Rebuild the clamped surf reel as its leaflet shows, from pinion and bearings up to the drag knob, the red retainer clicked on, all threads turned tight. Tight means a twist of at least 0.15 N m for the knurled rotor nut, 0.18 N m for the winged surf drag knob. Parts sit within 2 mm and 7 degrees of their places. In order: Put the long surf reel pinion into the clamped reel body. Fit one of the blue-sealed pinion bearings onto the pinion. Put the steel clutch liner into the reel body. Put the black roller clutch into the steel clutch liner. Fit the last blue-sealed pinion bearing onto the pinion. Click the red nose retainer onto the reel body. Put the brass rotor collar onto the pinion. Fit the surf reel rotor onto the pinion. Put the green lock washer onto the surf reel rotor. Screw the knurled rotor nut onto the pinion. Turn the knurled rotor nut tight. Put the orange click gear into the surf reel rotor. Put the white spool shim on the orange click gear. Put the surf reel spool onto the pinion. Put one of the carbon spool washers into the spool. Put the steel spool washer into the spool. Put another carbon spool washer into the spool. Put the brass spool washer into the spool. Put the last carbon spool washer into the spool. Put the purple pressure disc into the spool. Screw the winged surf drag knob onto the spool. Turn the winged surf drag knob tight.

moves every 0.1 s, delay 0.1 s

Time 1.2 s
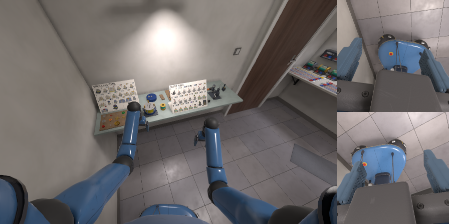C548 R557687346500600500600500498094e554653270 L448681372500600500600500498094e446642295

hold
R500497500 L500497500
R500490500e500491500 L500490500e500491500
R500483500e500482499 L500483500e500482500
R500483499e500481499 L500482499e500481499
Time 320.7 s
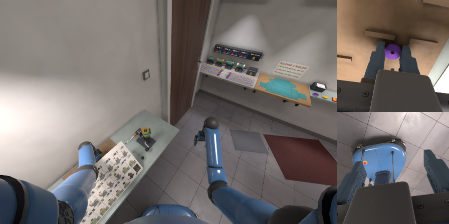C548 R557687346500600500600500498094e554653270 L365736338500600500581500441026e409640284

L522463521500496500500
L532464531499493500500
L538467537499490500500
L541470541500489499500
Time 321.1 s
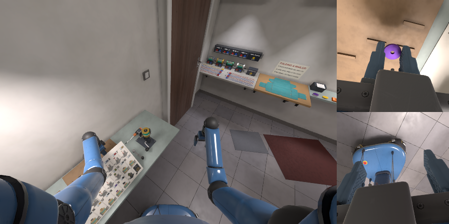C548 R557687346500600500600500498094e554653271 L375720349499600500585500447026e417644283

L544471539500488499500
L546471535500488499500
L549471529500489500500
L552470524500489500500
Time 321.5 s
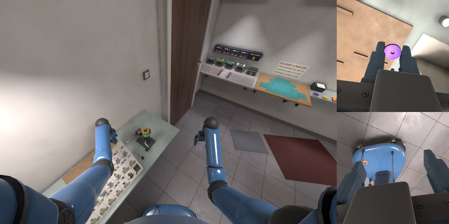C548 R557687346500600500600500498094e554653270 L395707365500600500593500464026e424641290

L554469519501489499500
L555470515500488499500
L556472512500488500500
L557474511500489500500
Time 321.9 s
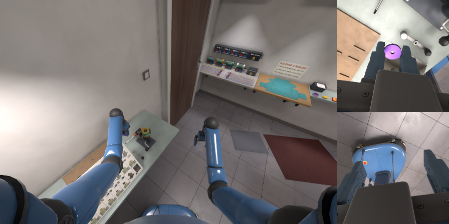C548 R557687346500600500600500498094e554653270 L420694373500600500598500481026e433641294

L558480510500491499500
L557487510500494499500
L549496509500497499500
L538501507
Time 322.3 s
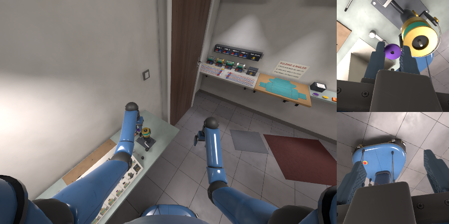C548 R557687346500600500600500498094e554653270 L445686378500600500600500492026e444639298

L523505504
L511506502500500500500
hold
hold
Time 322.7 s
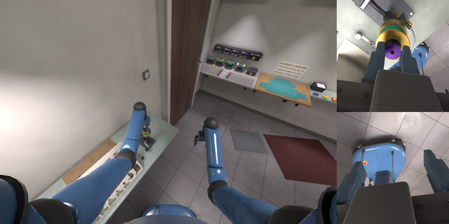C548 R557687346500600500600500498094e554653270 L454688379500600500600500493026e449637300

L499500500
hold
hold
L500500500
L500502500
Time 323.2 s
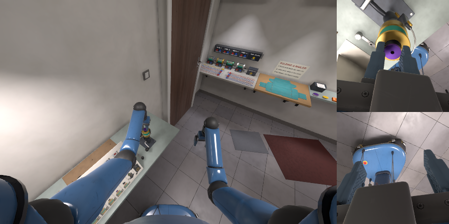C548 R557687346500600500600500498094e554653270 L454688379500600500600500493026e449637300

L500503499
L500503499
L500503500
L500504500
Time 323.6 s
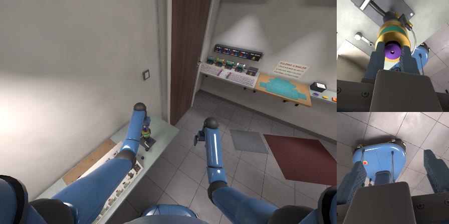C548 R557687346500600500600500498094e554653270 L454690379500600500600500493026e449638300

L500504500
L500503500
hold
L500500499
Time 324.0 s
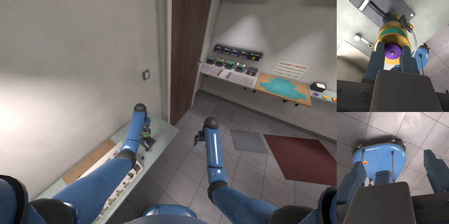C548 R557687346500600500600500498094e554653270 L454691379500600500600500493026e449638300

hold
L500500500
hold
L500500500500500500510
L500500500500500500508
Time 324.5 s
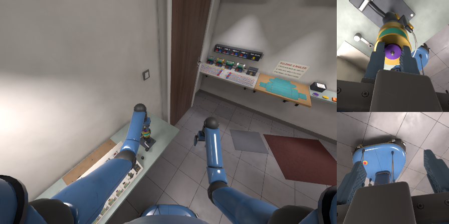C548 R557687346500600500600500498094e554653270 L454692379500600500600500493026e449638299

hold
hold
hold
hold
hold
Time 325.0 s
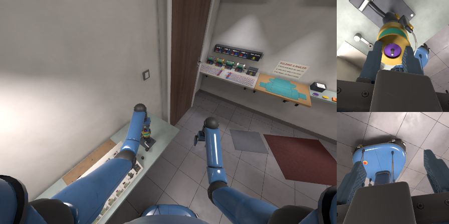C548 R557687346500600500600500498094e554653270 L454692379500600500600500493034e449638300

hold
L500499499
L500498499500500500511
L500494500
L499490499
L494486497500499500500
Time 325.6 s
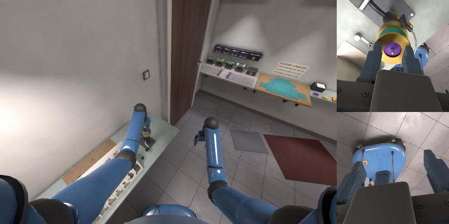C548 R557687346500600500600500498094e554653270 L454691379500600500600500493034e449638300

L486486493
L473492487500497500500
L461498480500494500500
L451501475500490500500
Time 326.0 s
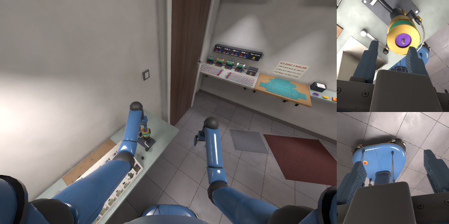C548 R557687346500600500600500498094e554653270 L447685376500600500600500496045e446640297

L446501473500487500500
L444501473500485500500
L444501473499483500500
L445501472499483500500
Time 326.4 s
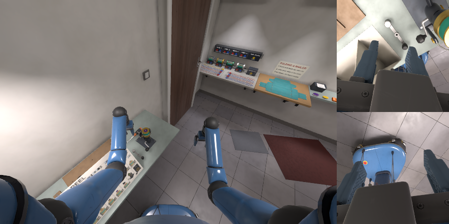C548 R557687346500600500600500498094e554653270 L424686365500600501599499515045e437646288

L445503471500483501500
L446507470500484501500
L447511469499484500500
L449516468499483500500
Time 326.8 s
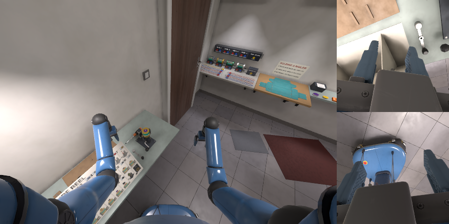C548 R557687346500600500600500498094e554653270 L399687352500600501592499540045e429648280

L451519468500483501500
L453523467500484501500
L455526466500484501500
L456528466500483501500
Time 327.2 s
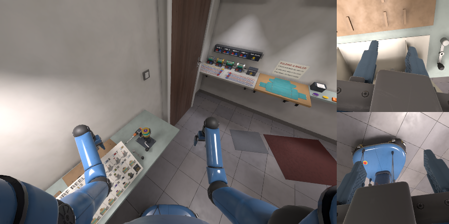C548 R557687346500600500600500498094e554653270 L377696337501600500579499562045e423650273

L458529466500483500500
L458530466500484500500
L458530466500484501500
L460531467500486501500
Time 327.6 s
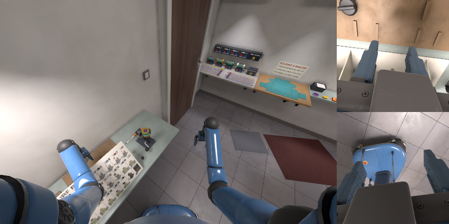C548 R557687346500600500600500498094e554653270 L358709322501600500560499580045e416650268

L463532470500489501500
L470529476500493501500
L479526483
L488520491500499501500
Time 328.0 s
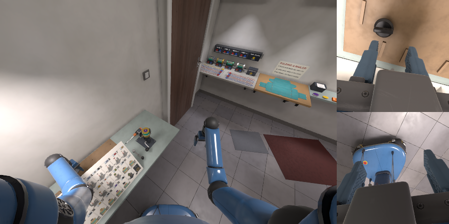C548 R557687346500600500600500498094e554653270 L342723309501600500545499589045e407646266

L495513497
L499506499
hold
hold
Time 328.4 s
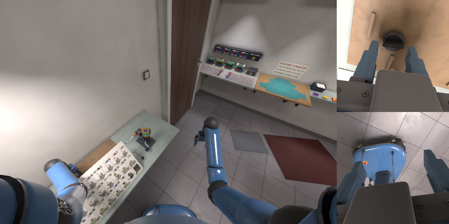C548 R557687346500600500600500498094e554653270 L339730306500600500544500590045e403644267

hold
L500504501
L500510501
L500516501
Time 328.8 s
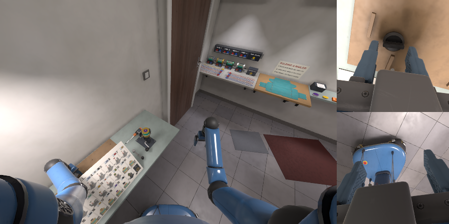C548 R557687346500600500600500498094e554653270 L339731306500600500544500590045e403644267

L501520501
L501515500
L501509500
hold
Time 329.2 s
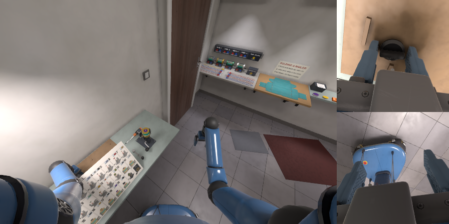C548 R557687346500600500600500498094e554653270 L339738306500600500544500590045e399641270

hold
hold
L500500499499500500482
hold
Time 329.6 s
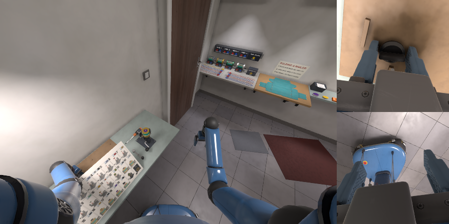C548 R557687346500600500600500498094e554653270 L339739307500600500544500590045e398640270

hold
hold
hold
hold
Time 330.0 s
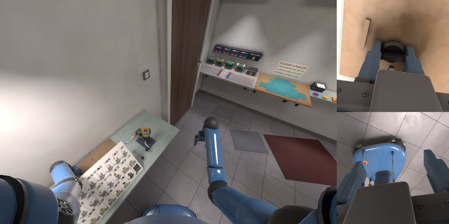C548 R557687346500600500600500498094e554653270 L339739306500600499544501590037e398640271

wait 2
L500495500
L500488501
L504479504
L509471509
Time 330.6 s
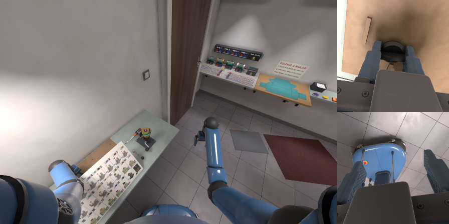C548 R557687346500600500600500498094e554653270 L339735307500600500544501590037e400641270

L520469520500499499500
L530470531500496499500
L536474538500490500500
L539478542500484500500
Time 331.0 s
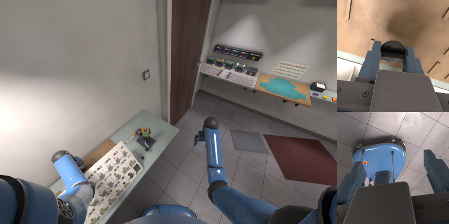C548 R557687346500600500600500498094e554653271 L349722317500600500540500592037e409647269

L540481543500480499500
L540481542501477499500
L542481540501476500500
L544481538500477500500
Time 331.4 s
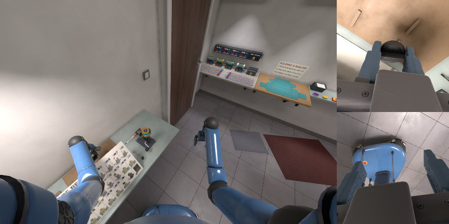C548 R557687346500600500600500498094e554653270 L367713336500600500509500600037e417648274

L545480536500476499500
L546479535500476499500
L547479532501476500500
L549479529501476500500
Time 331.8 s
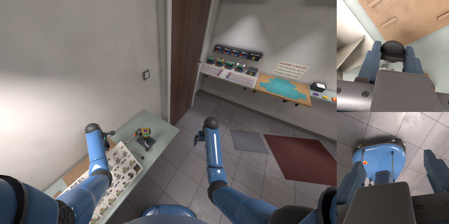C548 R557687346500600500600500498094e554653270 L387704352500600500473500596037e423647281

L551480525500476499500
L552479523500476499500
L552479521500476500500
L553479520500476500500
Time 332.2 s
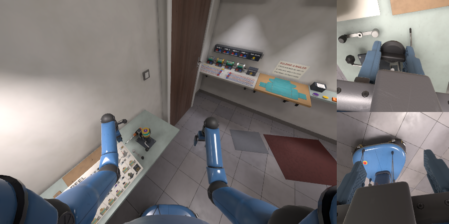C548 R557687346500600500600500498094e554653270 L410695363500600500440500580037e431646286

L554480520500476499500
L554482520500478499500
L554487519500483500500
L552492518500488500500
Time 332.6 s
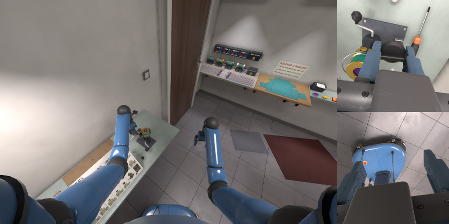C548 R557687346500600500600500498094e554653270 L434687372500600500417500555037e439643293

L544497516
L535501513501498499500
L522504508
L510506503
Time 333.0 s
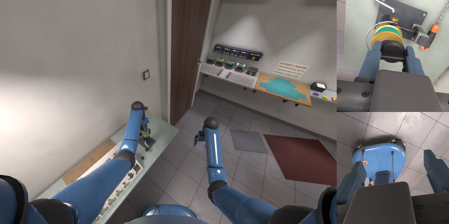C548 R557687346500600500600500498094e554653270 L452686378500600500412500548037e447638299

L503504501
hold
L500499500
hold
hold
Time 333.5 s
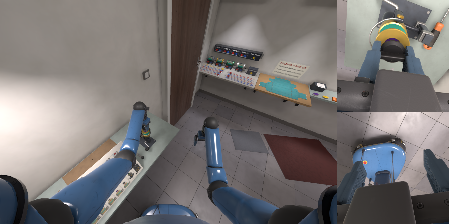C548 R557687346500600500600500498094e554653270 L454688379500600500412500548037e449638300

hold
L500501500
L500502500
L500503500
L500504500
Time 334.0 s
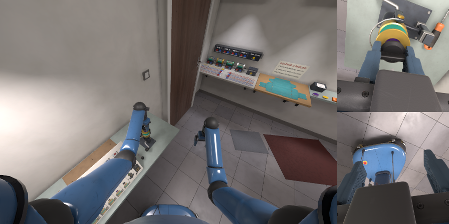C548 R557687346500600500600500498094e554653270 L454688379500600500412500548037e449638300

L500504499
L500505499
L500506500
L500505500
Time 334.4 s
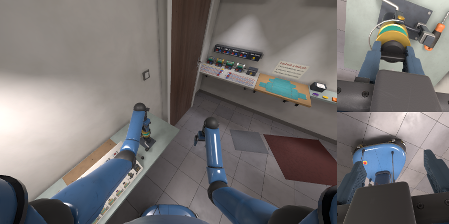C548 R557687346500600500600500498094e554653270 L454690379500600500412500548037e449638300

hold
L500501500
hold
hold
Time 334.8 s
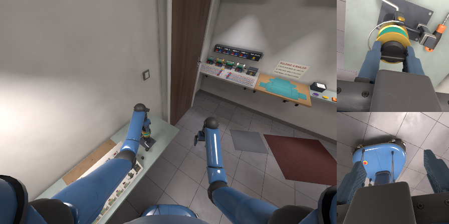C548 R557687346500600500600500498094e554653270 L454691379500600500412500548037e449638300

hold
L500501500500514500500
L500501500500529500500
L500501500500541500500
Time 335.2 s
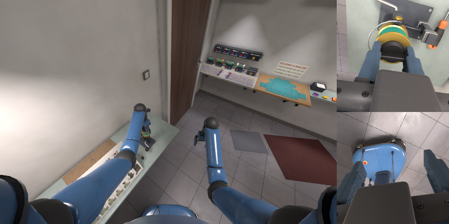C548 R557687346500600500600500498094e554653270 L454691379500600500420500560037e449638300

L500501500500550500500
L500501500500554500500
L500501500500554500500
L500501500500555500500
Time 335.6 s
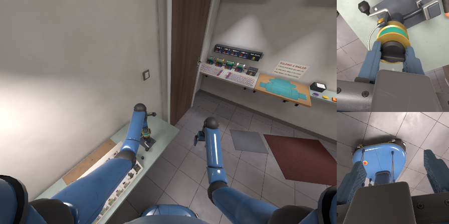C548 R557687346500600500600500498094e554653270 L454691379500600500483500599037e449637300

L500501500500555500500
L500501500501554500500
L500501500500554500500
L500501500500555500500
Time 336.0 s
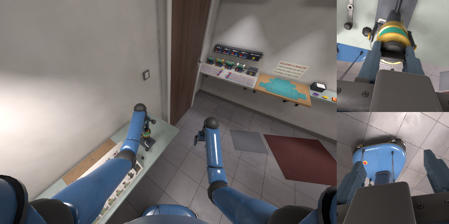C548 R557687346500600500600500498094e554653270 L454691379500600500561500579037e449638300

L500501500500555500500
L500501500500555500500
L500500500500554500500
L500500500500554500500
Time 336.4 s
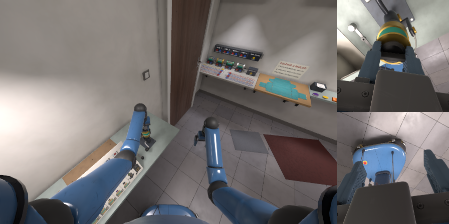C548 R557687346500600500600500498094e554653270 L454691379500600500600500508037e449638300

L500500500500554500500
L500500500500554500500
L500500500500554500500
L500500500500554500500
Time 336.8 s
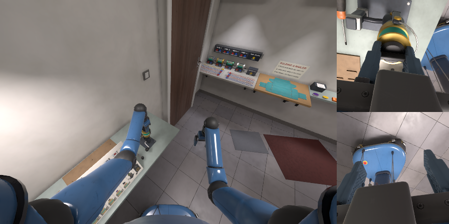C548 R557687346500600500600500498094e554653270 L454691379500600500573500432037e449638300

L500500500500554500500
L500500500500554500500
L500500500500554500500
L500500500500554500500
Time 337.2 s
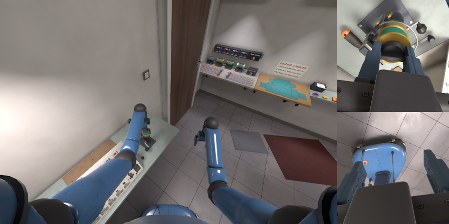C548 R557687346500600500600500498094e554653270 L454691379500600500499500400037e449638299

L500500500500554500500
L500500500500554500500
L500500500500553500500
L500500500500553500500
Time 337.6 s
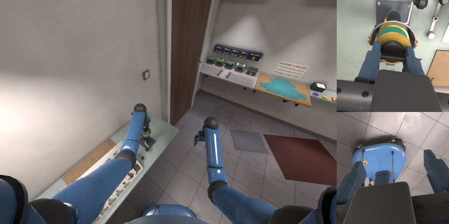C548 R557687346500600500600500498094e554653270 L454691379500600500425500433037e449638299

L500500500500550500500
L500500500500532500500
hold
hold
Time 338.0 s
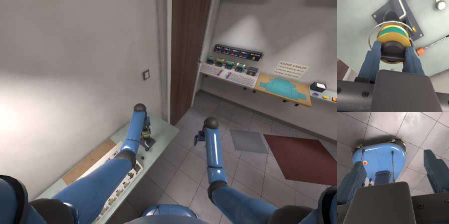C548 R557687346500600500600500498094e554653270 L454691379500600500401500486037e449638299

hold
L500500500500496500510
L500500500500489500508
L500500500500472500500
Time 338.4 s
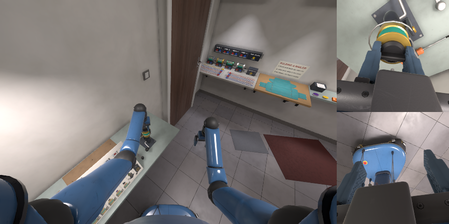C548 R557687346500600500600500498094e554653270 L454691379500600500402500481037e449638299

L500500500500455500500
L500500500500448500500
L500500500500446500500
L500500500500446500500
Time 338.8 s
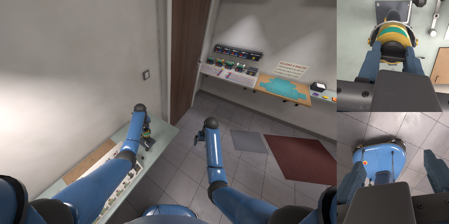C548 R557687346500600500600500498094e554653270 L454691379500600500435500424037e449638299

L500499500500447500500
L500499500499447500500
L500499500500446500500
L500499499500446500500
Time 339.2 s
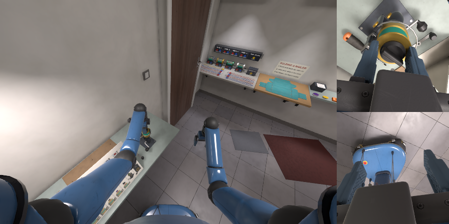C548 R557687346500600500600500498094e554653270 L454691379500600500512500401045e449638300

L500500499500446500500
L500500500500446500500
L500499500500446500500
L500499500500446500500
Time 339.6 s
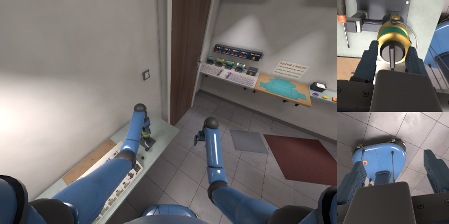C548 R557687346500600500600500498094e554653270 L454691379500600500582500442045e449638300

L500499500500447500500
L500499500500446500500
L500499500500446500500
L500500499500446500500
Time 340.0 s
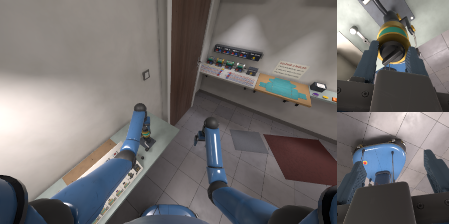C548 R557687346500600500600500498094e554653270 L454691379500600500598500521045e449638300

L500500499500446500500
L500500500500447500500
L500499500500447500500
L500499500501446500500
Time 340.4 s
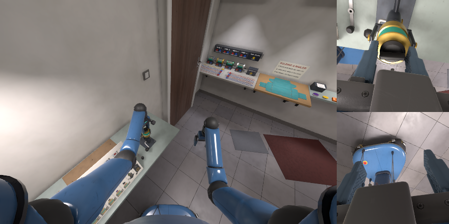C548 R557687346500600500600500498094e554653270 L454691379500600499551501586045e449637300

L500499500501446500500
L500499500500447500500
L500499500500447500500
L500500500500446500500
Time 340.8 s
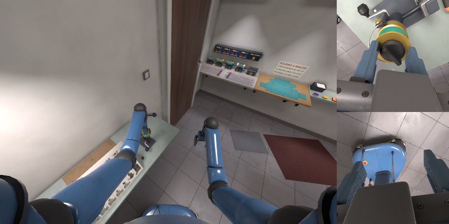C548 R557687346500600500600500498094e554653270 L454691379500600500471500596045e449638300

L500500499500446500500
L500499499500446500500
L500499500500450500500
L500500500500469500500
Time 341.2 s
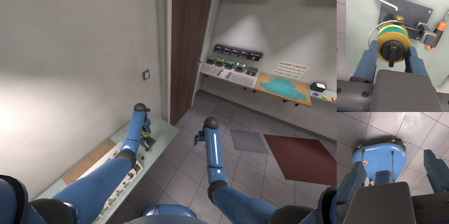C548 R557687346500600500600500498094e554653270 L454691379500600500410500544045e449638299

hold
hold
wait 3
L500499499
hold
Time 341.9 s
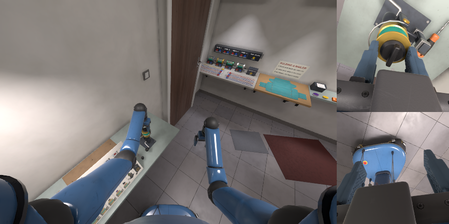C548 R557687346500600500600500498094e554653270 L454691379500600500404500528045e449638300

hold
L500499500500504500483
L500499500500511500500
L500500500500528500500
L500500500500544500500
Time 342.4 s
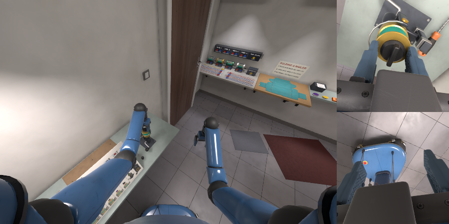C548 R557687346500600500600500498094e554653270 L454690379500600500406500535045e449638300

L500500500500551500500
L500499499500554500500
L500499499500554499500
L501499499500554500500
